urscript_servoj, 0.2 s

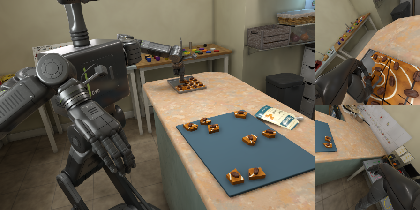R joints 66 64 -41 130 -113 97 -127, 399 -267 1133, 0 0 -100, 100 0 0, 96, tips 15 -12 123, 21 106 124, 4 106 125, -13 107 122, -28 104 102. L joints 91 142 -108 119 44 -82 104, -7 668 950, 1 0 -100, 47 -88 0, 3, tips 18 -33 107, 19 -57 109, 7 -45 63, -10 -42 56, -22 -41 51. Torso joints 353. Base. Camera 781 -538 1458, -58 69 -42, 79 60 -10
servoj([1.1585, 1.1193, -0.7116, 2.2609, -1.9719, 1.7007, -2.2142]) # right
rq_move(0) # right
set_thumb([0.015, -0.012, 0.123]) # right
set_index([0.021, 0.106, 0.124]) # right
set_middle([0.004, 0.106, 0.125]) # right
set_ring([-0.013, 0.107, 0.122]) # right
set_little([-0.028, 0.104, 0.102]) # right
servoj([1.5900, 2.4754, -1.8777, 2.0700, 0.7657, -1.4227, 1.8104]) # left
rq_move(247) # left
set_thumb([0.018, -0.033, 0.107]) # left
set_index([0.019, -0.057, 0.109]) # left
set_middle([0.007, -0.045, 0.063]) # left
set_ring([-0.010, -0.042, 0.056]) # left
set_little([-0.022, -0.041, 0.051]) # left
set_torso([0.353])
set_base([0.000, 0.000, 0.0000])

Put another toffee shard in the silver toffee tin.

servoj([1.5791, 2.4562, -1.9005, 2.0566, 0.7603, -1.4112, 1.8290]) # left
rq_move(255) # left
set_thumb([0.018, -0.041, 0.103]) # left
set_index([0.020, -0.048, 0.103]) # left
set_middle([0.007, -0.045, 0.062]) # left
set_ring([-0.011, -0.042, 0.056]) # left
set_little([-0.021, -0.041, 0.051]) # left
set_base([0.000, 0.000, 0.0001])
